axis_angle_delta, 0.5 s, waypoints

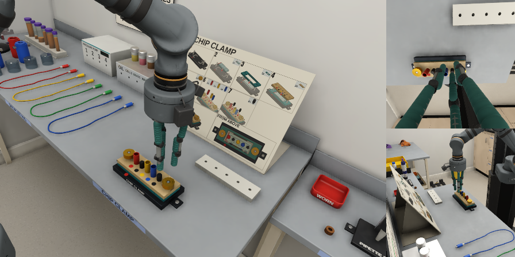R 235 -398 84, 1 1 -100, -40 -92 -1, 26. Base. Camera -195 -233 502, 72 -39 -57, -40 -91 10

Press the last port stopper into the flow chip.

position: -0.1 0.0 -2.2; rotation: -0.35 0.44 -0.82 0.3
